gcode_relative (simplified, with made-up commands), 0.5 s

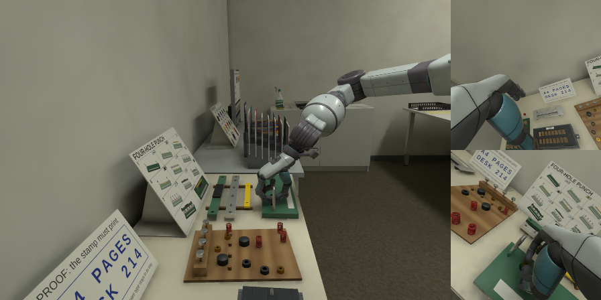R 646 -367 37, 0 0 -100, 100 -2 0, 3, tips 24 41 133, 28 72 135, 9 56 80. L 725 149 589, 0 0 -100, -99 -12 0, 119, tips 22 14 152, 30 -130 154, 6 -130 154. Camera 868 541 479, -7 -96 -26, -100 8 -4

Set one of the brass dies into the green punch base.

T1 G91 G1 X-3.6 Y0.2 Z-0.3 A0.0 B0.0 C0.0 S0.5
T2 G91 G1 X0.0 Y-0.1 Z0.0
